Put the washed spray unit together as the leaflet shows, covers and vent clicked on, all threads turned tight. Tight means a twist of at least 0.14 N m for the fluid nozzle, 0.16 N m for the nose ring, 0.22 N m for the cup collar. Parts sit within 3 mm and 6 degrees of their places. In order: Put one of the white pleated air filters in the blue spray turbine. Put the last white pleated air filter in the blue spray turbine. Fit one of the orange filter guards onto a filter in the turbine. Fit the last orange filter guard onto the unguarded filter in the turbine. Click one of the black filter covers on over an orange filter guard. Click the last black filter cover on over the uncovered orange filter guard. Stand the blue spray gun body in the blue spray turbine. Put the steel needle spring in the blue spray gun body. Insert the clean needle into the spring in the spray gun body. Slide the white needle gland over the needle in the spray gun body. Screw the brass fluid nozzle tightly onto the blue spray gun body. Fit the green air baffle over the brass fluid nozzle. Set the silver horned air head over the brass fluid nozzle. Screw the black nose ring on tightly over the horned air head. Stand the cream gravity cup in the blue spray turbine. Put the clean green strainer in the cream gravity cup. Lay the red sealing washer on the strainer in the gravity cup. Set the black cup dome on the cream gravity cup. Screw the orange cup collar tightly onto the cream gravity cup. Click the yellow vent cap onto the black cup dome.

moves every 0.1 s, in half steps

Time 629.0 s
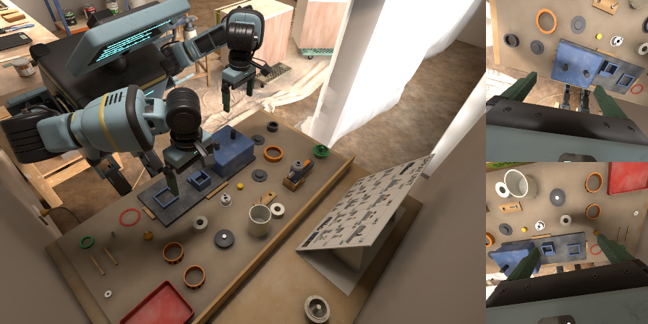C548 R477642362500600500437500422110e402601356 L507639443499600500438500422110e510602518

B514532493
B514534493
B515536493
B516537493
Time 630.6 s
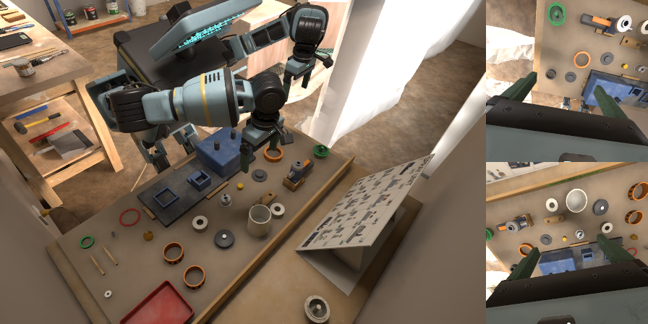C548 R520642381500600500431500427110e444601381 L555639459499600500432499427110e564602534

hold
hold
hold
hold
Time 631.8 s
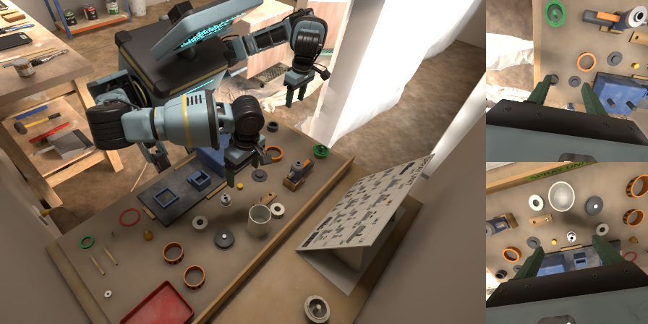C548 R507657376500600500431500427092e430607371 L557651461500600500427500432052e567609536

R428582471e426532465 L500516502
R429580470500500500493e431536470
R429580468e432538474
R429580470500500500494e433536480 L502500500
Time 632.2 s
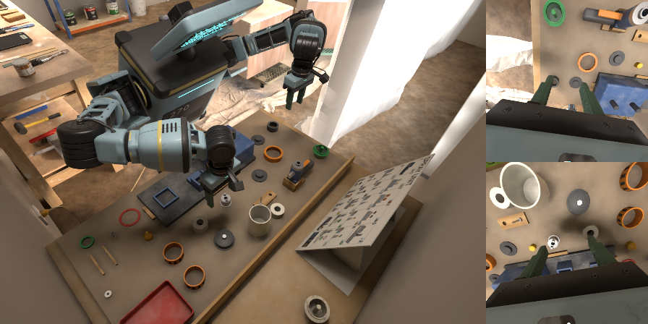C548 R492675370500600500431500427077e415615364 L557653461500600500426500433051e568610537

R434576473e436538483
R441566476500498502497e445536488
R456548482
R471534487
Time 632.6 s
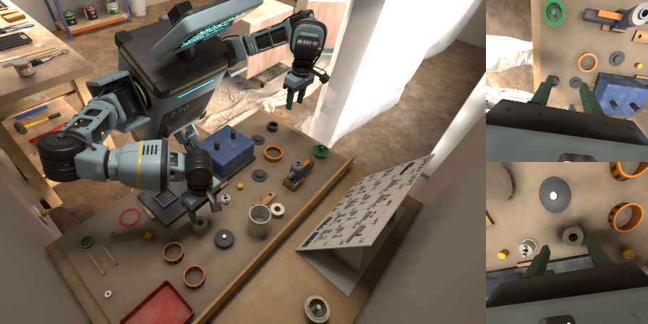C548 R479690365500600500432500427068e403622361 L557653461500600500426500433051e568610537

R487516494
R495506497
hold
R500500500
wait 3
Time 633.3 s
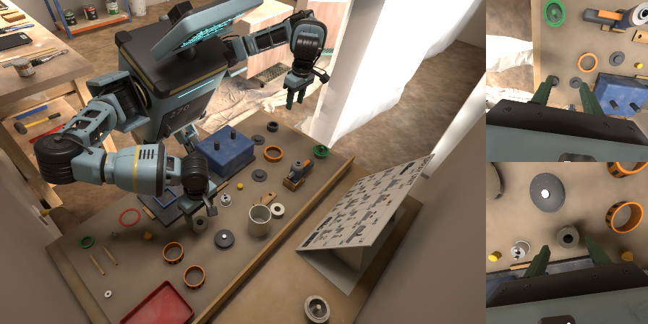C548 R477692364500600500432500427068e401624361 L557653461500600500426500433051e568610537

R498514500
R498530498
R498542498
R498540498
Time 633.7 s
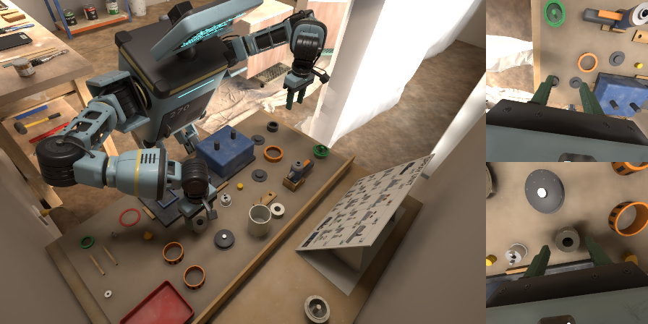C548 R477697364499600500432500427068e402626360 L557653461500600500426500433051e568610537

R498534500
R500524500
R500514500
hold
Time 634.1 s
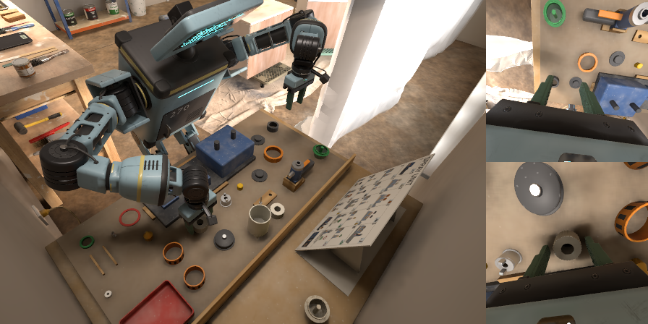C548 R476703364499600500432500427068e402628360 L557653461500600500426500433051e568610537

hold
R500500500500500498478
hold
hold
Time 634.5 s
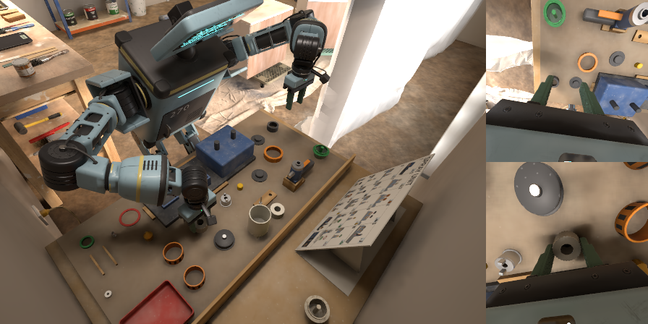C548 R476703364500600500432500427050e402628360 L557653461500600500426500433051e568610537

hold
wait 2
R501480504e505484503
R502460512
R509448537
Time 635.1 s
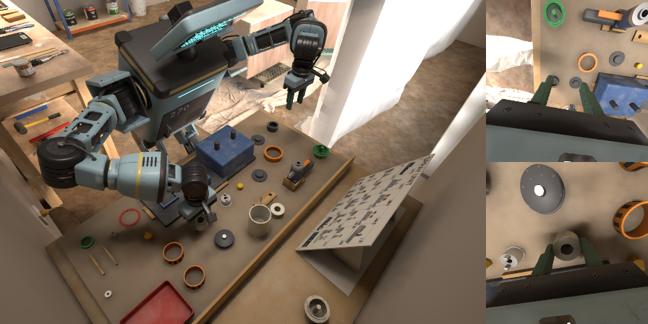C548 R477699365501600500432500427049e401626360 L557653461500600500426500433051e568609537

R514446563
R519444582
R523444589500500502500
R523444593e545456514
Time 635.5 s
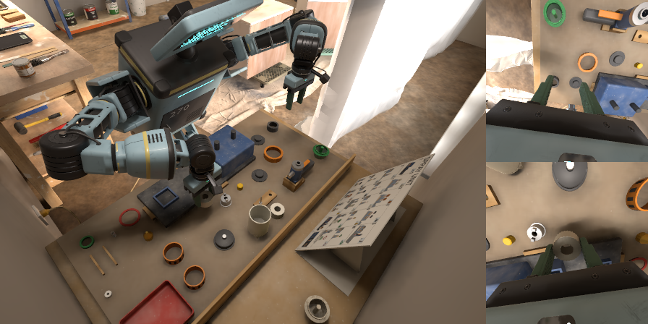C548 R481687381500600500432500427049e407619362 L557653461500600500426500433051e568610537

R522446596e546452518
R522446596e551456521
R522446596e553456525
R523448593e554456529
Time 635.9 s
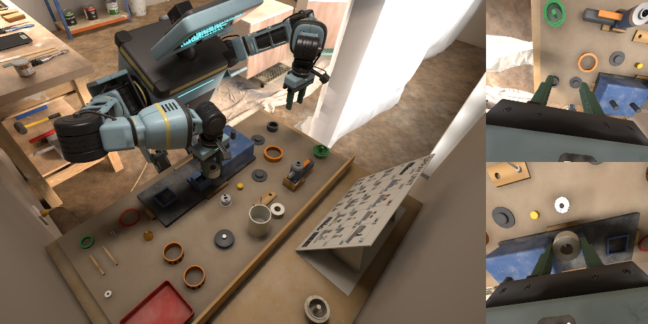C548 R485675401500600500432500427049e418609366 L557653461500600500426500433051e568609537

R523448593e555454535
R521458590
R519470582
R515492558
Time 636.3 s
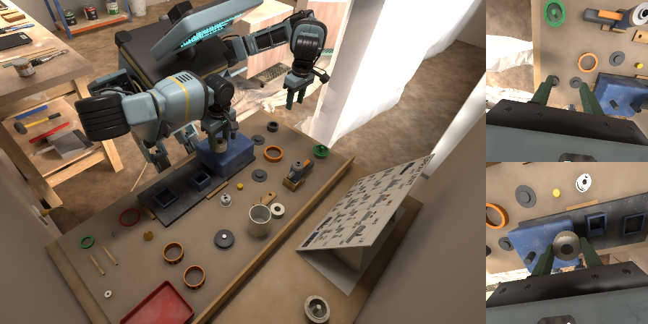C548 R490665421500600500432500427049e430601374 L557653461500600500426500433051e568609537

R511510537
R505512517
R501504506
hold
